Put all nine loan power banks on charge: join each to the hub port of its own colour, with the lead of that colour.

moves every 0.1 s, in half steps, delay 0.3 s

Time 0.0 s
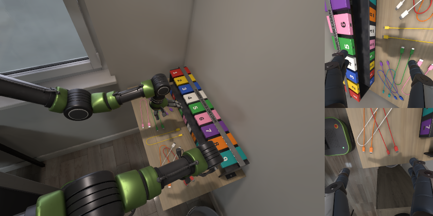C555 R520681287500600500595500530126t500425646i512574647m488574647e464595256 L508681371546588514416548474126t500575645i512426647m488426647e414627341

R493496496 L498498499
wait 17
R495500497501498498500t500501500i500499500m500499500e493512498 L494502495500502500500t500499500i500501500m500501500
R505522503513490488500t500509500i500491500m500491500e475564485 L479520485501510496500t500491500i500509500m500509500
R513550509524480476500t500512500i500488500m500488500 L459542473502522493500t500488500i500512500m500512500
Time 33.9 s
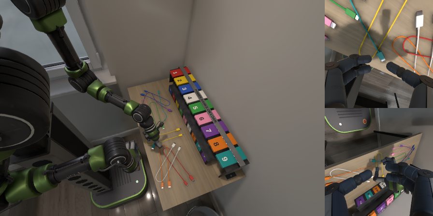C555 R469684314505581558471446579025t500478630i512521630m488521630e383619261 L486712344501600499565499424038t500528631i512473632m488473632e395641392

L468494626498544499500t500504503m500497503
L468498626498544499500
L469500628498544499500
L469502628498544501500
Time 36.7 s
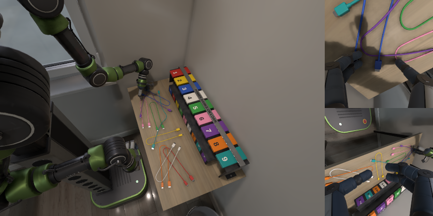C555 R469684314505581558471446579025t500478630i512521630m488521630e383619261 L466723440503600497465498407067t500543643i512459644m488459644e412640400

L495486497507500496500t500489499i500510499m500510499
L493486496507500496500t500494499i500506499m500505499
L495486497507500496500t500495500i500504500m500505500
L495486497t500497498i500502499m500502499
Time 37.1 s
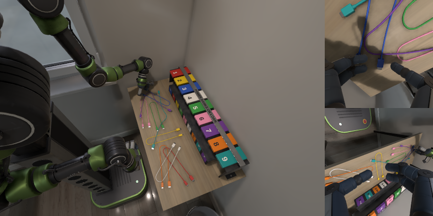C555 R469684314505581558471446579025t500478630i512521630m488521630e383619261 L465721440504600501464502407038t500528630i512473631m488473631e410641398

L495486497506500498500t500498500i500502500m500503500
L495486497506500498500t500498499m500501500
Lt500500501
hold
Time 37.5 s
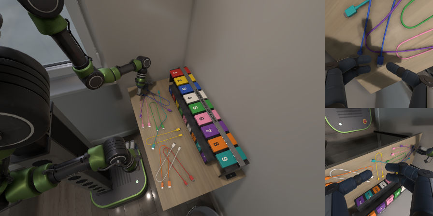C555 R469684314505581558471446579025t500478630i512521630m488521630e383619261 L464719440506600505465506407026t500522629i512479630m488478630e407641395

L498498499
hold
hold
hold
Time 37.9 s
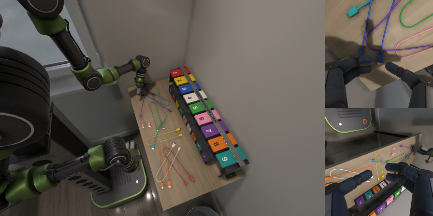C555 R469684314505581558471446579025t500478630i512521630m488521630e383619261 L464717440507600507465509407025t500522630i512479630m488479630e406641394

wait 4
L494514502497500503500
L491526505493502506500
L487536506490504509500
L489538505490504509500
L493538504492502507500
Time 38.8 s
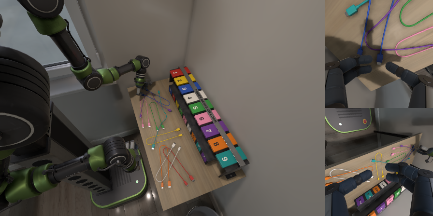C555 R469684314505581558471446579025t500478630i512521630m488521630e383619261 L463719440505600505464507407025t500522630i512479630m488479630e407641395

L496536501
L498526501
L499516498
L509508495
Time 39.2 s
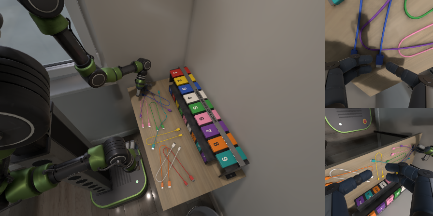C555 R469684314505581558471446579025t500478630i512521630m488521630e383619261 L462726441501600500463500407025t500522630i512479630m488479630e411640399

L517502493
L515502494
hold
hold
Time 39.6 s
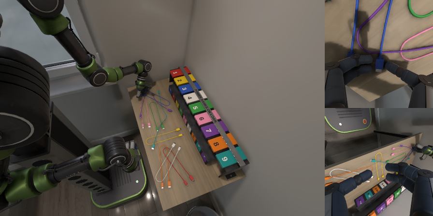C555 R469684314505581558471446579025t500478630i512521630m488521630e383619261 L463728440500600500463500407025t500521629i512479630m488479630e412640400

hold
L501500498500502500500
Lt500501501
L501506498t500502501
L499510498
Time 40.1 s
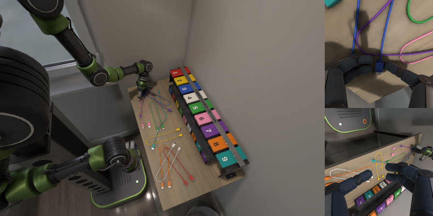C555 R469684314505581558471446579025t500478630i512521630m488521630e383619261 L464728440500600500462500407025t500521629i512479630m488479630e413640401

L499510498t500496500i500505500m500505500
L499510498t500496501
Lm500505500
Lt500497501i500505500m500505500
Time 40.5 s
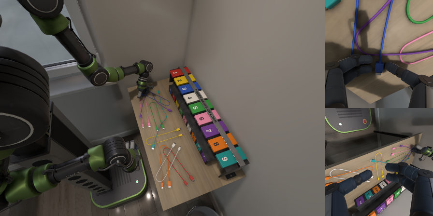C555 R469684314505581558471446579025t500478630i512521630m488521630e383619261 L464728440500600499462500408024t500521628i512480630m488480630e413640401

Lt500497501i500505500m500505500
Lm500505500
Lt500502501i500504500m500499500
Li500504500
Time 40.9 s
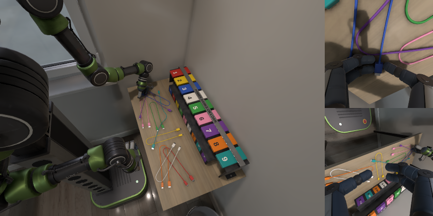C555 R469684314505581558471446579025t500478630i512521630m488521630e383619261 L464728439500600499462500408014t500516628i512485630m488485630e413640401

Li500504500
Lt500502502i500504501
Lt500502502i500504501
Li500504501
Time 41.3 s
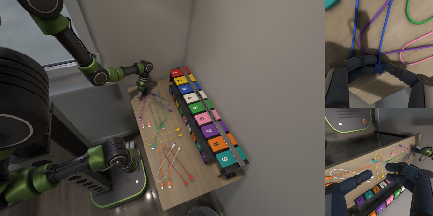C555 R469684314505581558471446579025t500478630i512521630m488521630e383619261 L464729440500600500462500408012t500517627i512490630m488486630e413640401

Lt500502502i500504501
Li500505501
Li500505500
Li500505500
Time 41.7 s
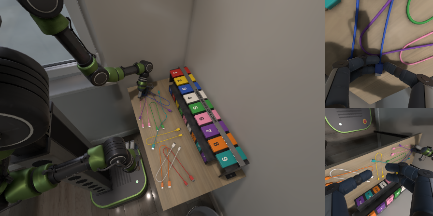C555 R469684314505581558471446579025t500478630i512521630m488521630e383619261 L464729440501600500462500408011t500517628i512493630m488485630e413640401

Li500503500
Lt500500501i500501499m500501500
Lt500497499i500503498m500503499
hold
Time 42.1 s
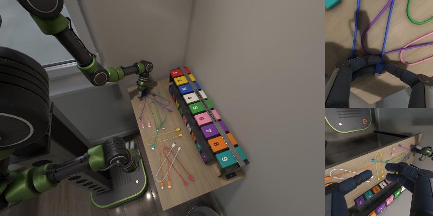C555 R469684314505581558471446579025t500478630i512521630m488521630e383619261 L464728440501600500462500408010t500518628i512496631m488485630e413640401

hold
Lt500498500
hold
hold
